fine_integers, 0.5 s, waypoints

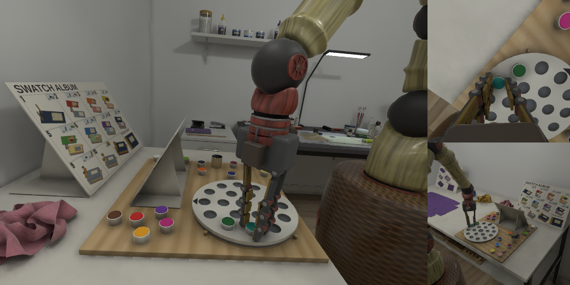R 371 359 51, 0 0 -100, 93 -36 0, 26. Base. Camera 334 701 299, 35 -89 -28, -92 -38 8
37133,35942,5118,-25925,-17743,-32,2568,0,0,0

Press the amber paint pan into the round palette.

37144,35935,5620,-25929,-17748,0,4068,28,18,1
